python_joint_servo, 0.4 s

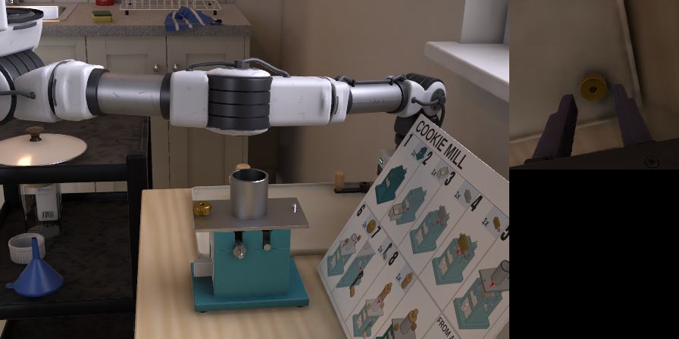R joints 47 92 -99 59 96 -84 124, 867 -205 45, 0 1 -100, 92 -39 -1, 35. Torso joints 581. Base. Camera 87 -1064 554, 45 82 -35, 88 -47 2
arm.servo_j([0.824, 1.601, -1.724, 1.026, 1.683, -1.458, 2.168])
arm.gripper.move(0.035)
torso.move(0.581)
base.move(0.000, 0.000, 0.000)

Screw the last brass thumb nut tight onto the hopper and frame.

arm.servo_j([0.819, 1.585, -1.753, 1.021, 1.683, -1.416, 2.177])
